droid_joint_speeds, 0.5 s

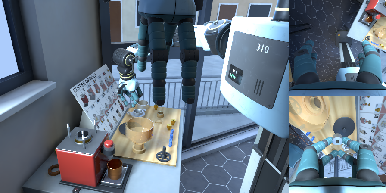R joints 58 81 -74 114 -105 93 -107, 362 -405 193, -17 -20 -96, 78 -62 0, 18, tips 19 -18 130, 19 17 130, -19 7 127, -19 -7 127. L joints 142 43 -109 107 -50 97 -30, 383 151 506, 0 0 -100, 0 -100 0, 112, tips 19 66 131, 19 -66 131, -19 -66 131, -19 66 131. Torso joints 785. Base. Camera 460 435 605, -17 -89 -42, -99 17 3

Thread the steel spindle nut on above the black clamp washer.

[0.36, -0.62, -0.13, -0.29, -0.18, 0.15, -0.84, 0.97, 0.000, 0.000, 0.000, 0.000, 0.000, 0.000, 0.000, 0.000, 0.000, 0.000, 0.000, 0.000, 0.00, 0.00, 0.00, 0.00, 0.00, 0.00, 0.00, 0.00, 0.000, 0.000, 0.000, 0.000, 0.000, 0.000, 0.000, 0.000, 0.000, 0.000, 0.000, 0.000, -0.001, 0.000, 0.000, 0.000]
